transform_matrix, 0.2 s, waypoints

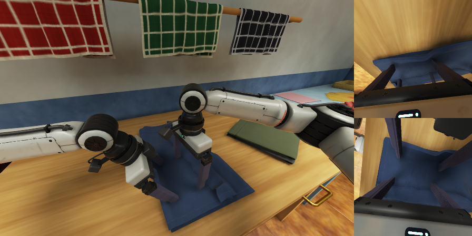R 423 -88 835, 0 0 -100, 92 40 0, 126. L 405 -9 826, 13 -48 -87, 97 25 0, 128. Base. Head -8 30. Camera 160 -12 1195, 86 -12 -50, -14 -99 0
right matrix: -0.395 0.918 -0.002 0.423 0.918 0.395 -0.002 -0.088 -0.001 -0.003 -1.000 0.835; gripper: 0.126
left matrix: -0.220 0.968 0.125 0.405 0.838 0.253 -0.483 -0.009 -0.499 -0.001 -0.867 0.826; gripper: 0.128
base: 0.000 0.000 0.000
head: -0.138 0.524

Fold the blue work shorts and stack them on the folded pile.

left matrix: -0.220 0.967 0.125 0.405 0.838 0.253 -0.483 -0.008 -0.499 -0.001 -0.867 0.821
